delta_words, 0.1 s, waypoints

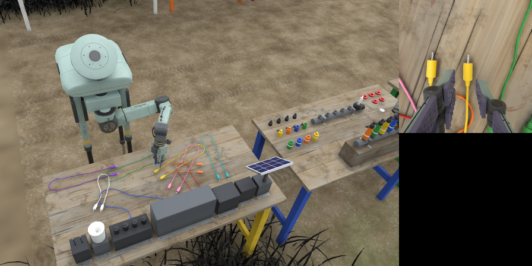R -135 1510 1242, -8 98 -17, -73 6 69, 26. Base. Camera 2399, 5 71 71, 100 -7 0

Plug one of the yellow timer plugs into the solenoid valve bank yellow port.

R down 41 away 1 ccw 1 B500500500
